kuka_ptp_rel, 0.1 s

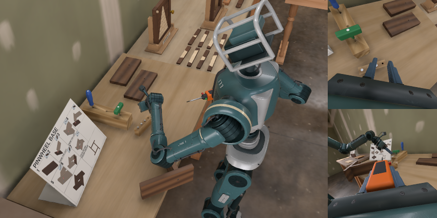R joints -57 6 28 123 -54 65 -110, 212 -235 976, 72 69 -1, 69 -72 0, 42. L joints 47 18 -64 96 35 -66 -155, 515 -38 952, 46 -41 -79, -65 -76 1, 30. Torso joints 496. Base. Camera -88 1115 2240, 28 -65 -71, -92 -38 -2

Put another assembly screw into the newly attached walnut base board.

R: GRIP(31.7)
L: PTP_REL {A1 -0.62, A2 0.10, A3 -0.37, A4 -1.53, A5 -0.23, A6 1.85, A7 -0.70}
